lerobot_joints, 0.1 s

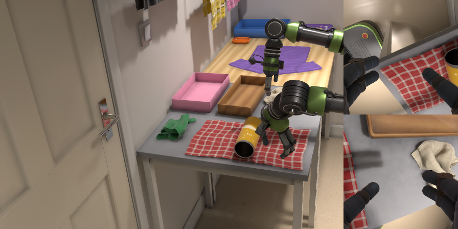R joints -6 10 92 19 -96 93, 548 -191 147, 12 -36 -93, 5 -93 37, 60, tips 0 -39 145, 12 38 146, -12 38 146. L joints 7 -16 111 32 -61 144, 426 185 117, 2 -17 -98, 90 -42 10, 60, tips 0 39 146, 12 -38 147, -12 -38 147. Torso joints 765. Base. Camera 129 1275 849, 46 -76 -47, -88 -46 -11
{"right_j1.pos": -5.7, "right_j2.pos": 10.1, "right_j3.pos": 92.1, "right_j4.pos": 18.6, "right_j5.pos": -96.4, "right_j6.pos": 92.7, "right_grip.pos": 47, "right_thumb_x.pos": 0.0, "right_thumb_y.pos": -38.9, "right_thumb_z.pos": 145.5, "right_index_x.pos": 11.5, "right_index_y.pos": 37.8, "right_index_z.pos": 146.5, "right_middle_x.pos": -11.5, "right_middle_y.pos": 37.8, "right_middle_z.pos": 146.5, "left_j1.pos": 6.6, "left_j2.pos": -16.1, "left_j3.pos": 111.4, "left_j4.pos": 32.3, "left_j5.pos": -61.0, "left_j6.pos": 144.3, "left_grip.pos": 48, "left_thumb_x.pos": 0.0, "left_thumb_y.pos": 39.3, "left_thumb_z.pos": 145.5, "left_index_x.pos": 11.5, "left_index_y.pos": -37.5, "left_index_z.pos": 146.6, "left_middle_x.pos": -11.5, "left_middle_y.pos": -38.0, "left_middle_z.pos": 146.6, "t1.pos": 765.2, "forward.pos": 0.0, "left.pos": 0.0, "turn_left.pos": 0.0}

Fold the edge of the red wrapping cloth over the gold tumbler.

{"right_j1.pos": -6.1, "right_j2.pos": 5.5, "right_j3.pos": 97.1, "right_j4.pos": 19.9, "right_j5.pos": -91.9, "right_j6.pos": 101.7, "right_grip.pos": 47, "right_thumb_x.pos": 0.0, "right_thumb_y.pos": -38.9, "right_thumb_z.pos": 145.1, "right_index_x.pos": 11.5, "right_index_y.pos": 38.5, "right_index_z.pos": 146.6, "right_middle_x.pos": -11.5, "right_middle_y.pos": 38.5, "right_middle_z.pos": 146.6, "left_j1.pos": 3.4, "left_j2.pos": -16.9, "left_j3.pos": 112.7, "left_j4.pos": 30.0, "left_j5.pos": -61.2, "left_j6.pos": 144.6, "left_grip.pos": 48, "left_thumb_x.pos": 0.0, "left_thumb_y.pos": 39.3, "left_thumb_z.pos": 145.9, "left_index_x.pos": 11.5, "left_index_y.pos": -37.8, "left_index_z.pos": 146.6, "left_middle_x.pos": -11.5, "left_middle_y.pos": -38.3, "left_middle_z.pos": 146.6, "t1.pos": 765.1, "forward.pos": -0.1, "left.pos": 0.1, "turn_left.pos": 0.0}
